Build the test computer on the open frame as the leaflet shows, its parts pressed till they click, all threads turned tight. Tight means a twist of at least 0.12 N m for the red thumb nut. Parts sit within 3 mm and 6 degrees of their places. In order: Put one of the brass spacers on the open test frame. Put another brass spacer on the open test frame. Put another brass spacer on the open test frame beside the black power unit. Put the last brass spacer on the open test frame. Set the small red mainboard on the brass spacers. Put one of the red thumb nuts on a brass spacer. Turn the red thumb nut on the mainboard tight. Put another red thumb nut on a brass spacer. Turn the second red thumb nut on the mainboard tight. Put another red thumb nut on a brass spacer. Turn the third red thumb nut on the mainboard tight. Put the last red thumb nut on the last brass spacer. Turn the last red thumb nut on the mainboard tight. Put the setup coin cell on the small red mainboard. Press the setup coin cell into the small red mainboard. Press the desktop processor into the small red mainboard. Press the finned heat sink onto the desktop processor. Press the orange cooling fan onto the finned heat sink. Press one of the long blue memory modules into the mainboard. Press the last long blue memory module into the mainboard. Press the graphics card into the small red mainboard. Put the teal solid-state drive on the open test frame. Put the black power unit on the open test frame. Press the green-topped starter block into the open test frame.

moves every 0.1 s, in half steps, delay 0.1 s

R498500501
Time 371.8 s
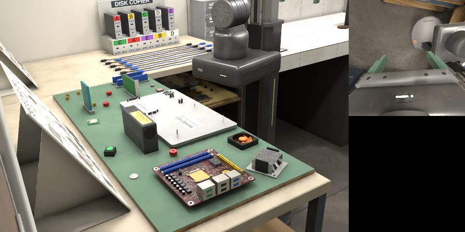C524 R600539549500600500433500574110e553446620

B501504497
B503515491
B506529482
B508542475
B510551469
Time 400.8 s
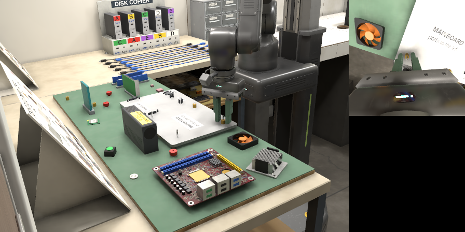C524 R532610485500600500416500554022e557467514

R475454517
R451458528
R429470541500500500506
R415484549
R410496552
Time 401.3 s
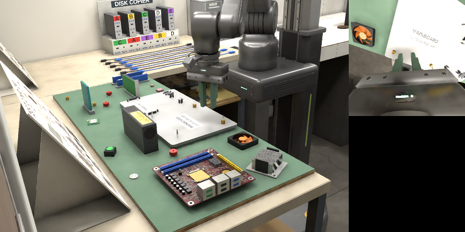C524 R520601492501600500416501554022e553462523

R408502553
R408502553
R408502553
R406502554
R406504554
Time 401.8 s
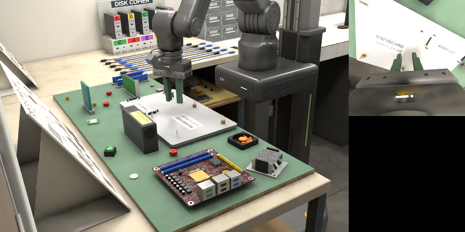C524 R494602506501600500416501554028e538464530

R408504553
R410502552
R410502552
R408500553
R408502553
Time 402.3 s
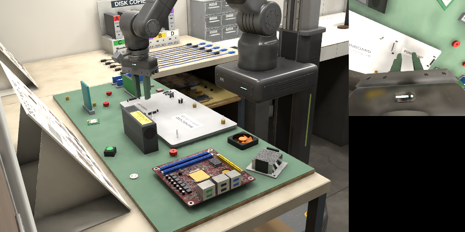C524 R469603520501600500416501554028e522468536

R410502552
R410502552
R410502552
R407502551
R409502550
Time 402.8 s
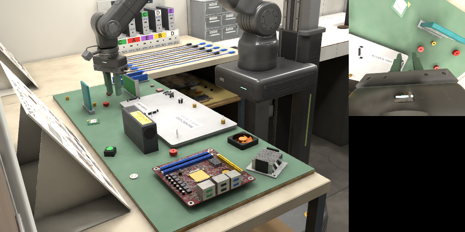C524 R443604534501600500416501554028e507476544

R410502552
R410502552
R409502550
R409502550
R412502551
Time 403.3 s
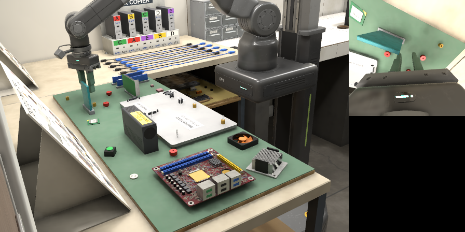C524 R418605548501600500416501554028e493488552

R418506547
R427510542
R443514533
R460516523
R477516513
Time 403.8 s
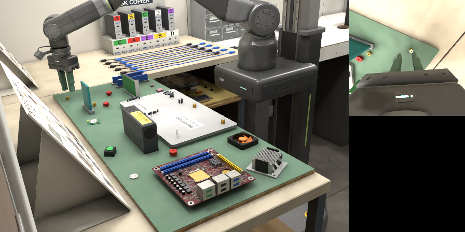C524 R398608560501600500416501554028e481504558

R491514505
hold
hold
hold
hold
hold
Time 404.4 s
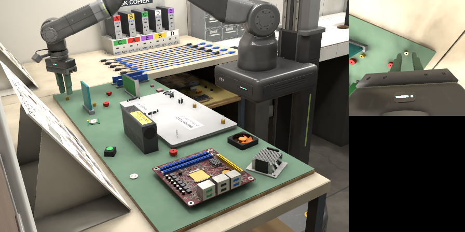C524 R396610561500600500416500554028e478509559

R504498495
hold
hold
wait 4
R504508500
R503518501
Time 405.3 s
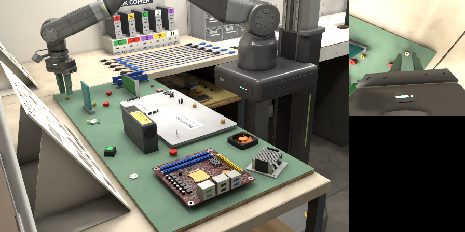C524 R396610560500600500416500554028e478509559

R503522501
R502518499
R502514499
R502508499
hold
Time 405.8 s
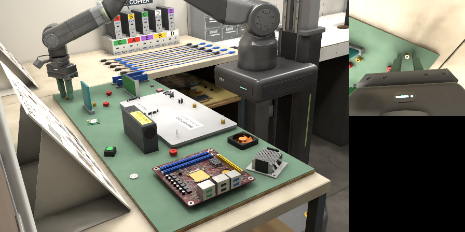C524 R396616560501600500416500554028e477512558

hold
R502498499500500500472
hold
hold
hold
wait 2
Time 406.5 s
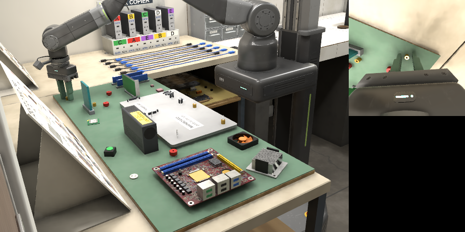C524 R396616560501600500416501554028e477512558

hold
hold
hold
hold
R504484500
R504470500
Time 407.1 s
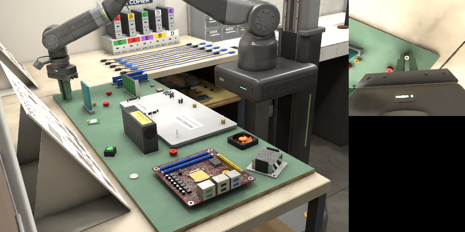C524 R396616560501600500416500554011e477512558

R503444498
R507424496
R516408488
R527406482
R540416473
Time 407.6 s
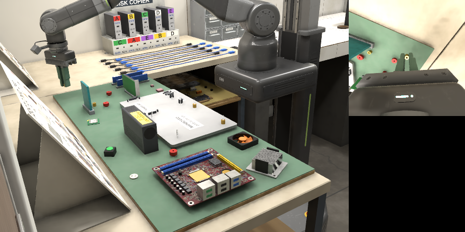C524 R398598559500600500416500554011e484498558

R554436462
R569464451
R580486443
R584500438
R587506439
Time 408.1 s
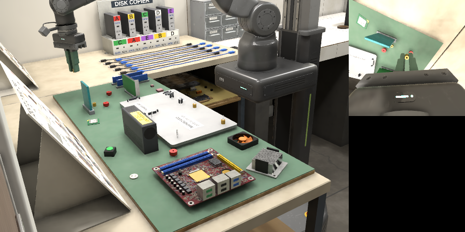C524 R415587546500600500416500554011e498482552

R589508438
R589508438
R587508439
R587508439
R587510439
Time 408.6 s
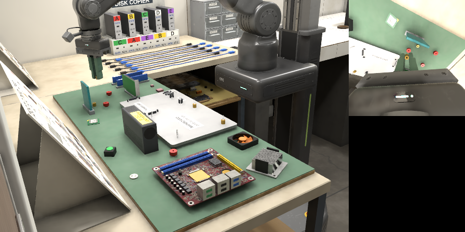C524 R436589531500600500416500554011e509474546

R587510439
R587508439
R586508437
R586512437
R585516440
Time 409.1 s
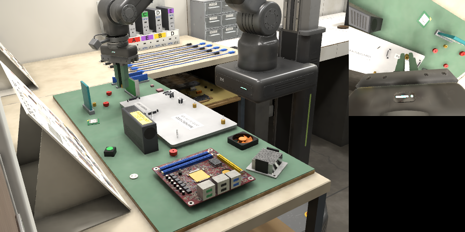C524 R459592514500600500416500554011e521468538

R578522446
R565530456
R545538470
R529540481
R514530492
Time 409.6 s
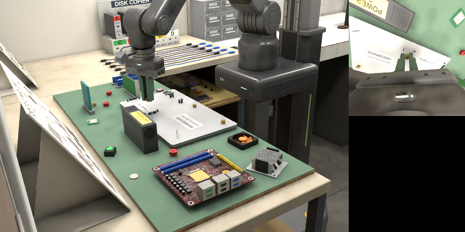C524 R478599500500600500416500554011e529468529

R506518499
R501508502
hold
hold
hold
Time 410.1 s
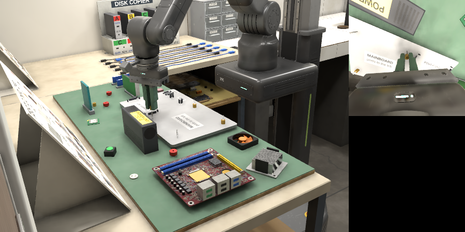C524 R480604499501600500416500554011e527471526

hold
hold
R500500504
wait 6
R501502502
R501508502
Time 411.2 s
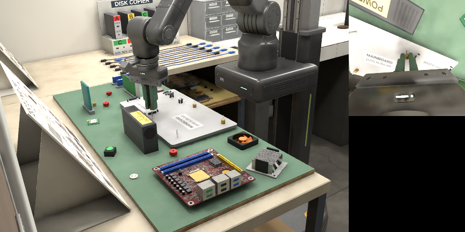C524 R479605499501600500416500554011e527471526

R501514502
R501518502
R501518502
R500518500
R501518502
